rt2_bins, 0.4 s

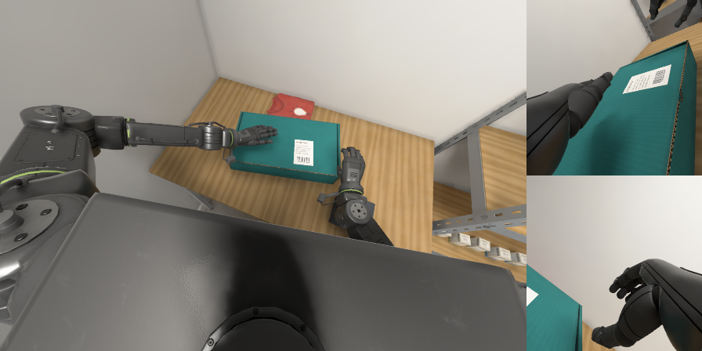R 444 -199 969, 74 -2 -67, 67 -1 74, 48, tips 12 9 105, 18 69 105, 3 70 105, -10 70 102, -23 73 92. L 464 91 927, 10 -33 -94, -67 68 -31, 25, tips 46 -87 63, 23 -121 81, 4 -129 86, -15 -122 82, -33 -103 71. Base. Camera 111 11 1491, 40 7 -91, 18 -98 0

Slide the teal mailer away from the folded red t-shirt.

0 119 114 142 128 128 127 74 128 125 128 128 131 128 128 131 128 128 132 128 128 132 127 153 154 134 110 146 164 175 128 128 128 128 128 128 128 128 128 128 128 128 128 128 128 128 128 128
